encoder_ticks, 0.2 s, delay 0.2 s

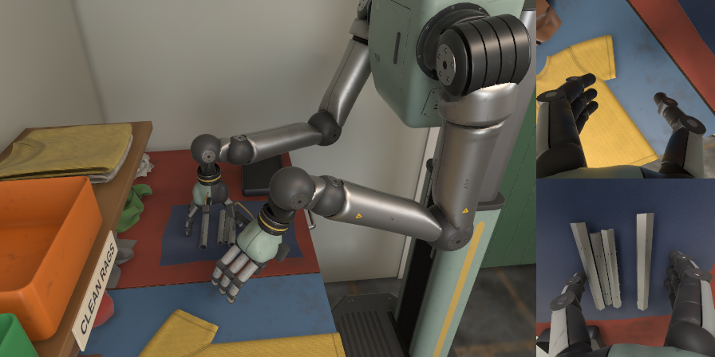R joints 21 -7 -29 79 18 -101 12, 546 -22 822, 2 -1 -100, 100 -1 2, 118, tips 0 -68 147, 23 68 148, 0 68 148, -23 67 148. L joints -9 -1 3 129 14 -94 29, 470 268 914, 42 -1 -91, -63 -72 -29, 84, tips 0 52 145, 23 -50 147, 0 -50 147, -23 -50 147. Torso joints 812. Base. Camera 444 830 1511, -5 -84 -54, -100 7 -3
2290,1965,1720,2946,2254,904,2185,118,0,-68,147,23,68,148,0,68,148,-23,67,148,1941,2035,2081,3512,2209,977,2374,84,0,52,145,23,-50,147,0,-50,147,-23,-50,147,812,0,0,2048

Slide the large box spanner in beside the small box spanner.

2296,1962,1724,2936,2252,908,2183,116,0,-66,147,23,67,148,0,67,148,-23,66,148,1941,2035,2081,3512,2209,977,2374,85,0,52,145,23,-50,146,0,-50,146,-23,-50,146,812,0,0,2048
